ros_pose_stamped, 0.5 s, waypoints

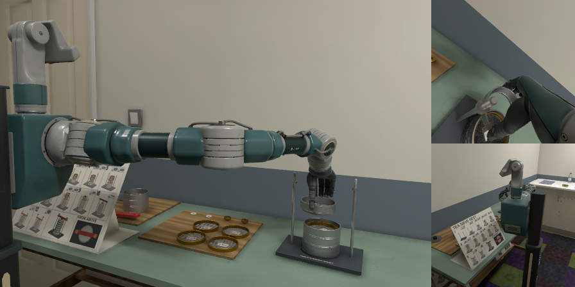R 396 -733 150, 2 0 -100, 98 -20 2, 96, tips 15 -13 122, 21 100 126, 4 101 125, -12 99 122, -28 97 106. Base. Camera -577 -657 416, 96 25 -10, 25 -97 2
pose: {position: {x: 0.3963, y: -0.7326, z: 0.1498}, orientation: {x: 0.776, y: 0.631, z: 0.008, w: 0.005}}
gripper: {position: 0.0960}
thumb: {thumb_x: 0.0147, thumb_y: -0.0127, thumb_z: 0.1225}
index: {index_x: 0.0214, index_y: 0.1004, index_z: 0.1259}
middle: {middle_x: 0.0041, middle_y: 0.1012, middle_z: 0.1253}
ring: {ring_x: -0.0123, ring_y: 0.0987, ring_z: 0.1216}
little: {little_x: -0.0282, little_y: 0.0967, little_z: 0.1063}
base: {forward: 0.0000, left: 0.0000, turn_left: 0.000}

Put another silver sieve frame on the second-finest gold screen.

pose: {position: {x: 0.3509, y: -0.7393, z: 0.1431}, orientation: {x: 0.784, y: 0.621, z: 0.005, w: 0.008}}
gripper: {position: 0.0835}
thumb: {thumb_x: 0.0127, thumb_y: 0.0194, thumb_z: 0.1255}
index: {index_x: 0.0202, index_y: 0.0811, index_z: 0.1288}
middle: {middle_x: 0.0043, middle_y: 0.0881, middle_z: 0.1254}
ring: {ring_x: -0.0111, ring_y: 0.0914, ring_z: 0.1225}
little: {little_x: -0.0282, little_y: 0.0967, little_z: 0.1064}
